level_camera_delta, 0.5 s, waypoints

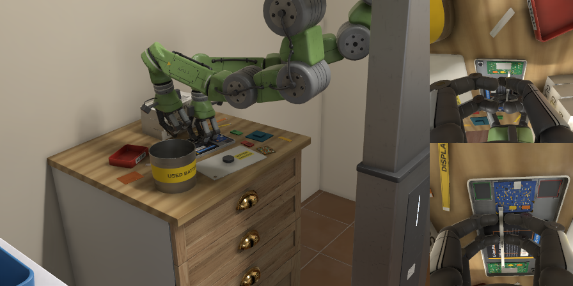R -82 730 1623, -2 100 -2, 64 0 -77, 8, tips 19 -12 130, 18 12 130, -18 12 130, -18 -11 130. L -164 657 1528, 11 99 9, -64 0 77, 0, tips 0 0 147, 18 -11 108, -18 -11 108, -18 11 108. Base. Camera 1628, -2 41 91, 100 6 0

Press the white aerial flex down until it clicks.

R500492500500500500501t500500500i500500500m500502501r500497501 L500500500t500500500i500499501m500500500r500500500 B500500500
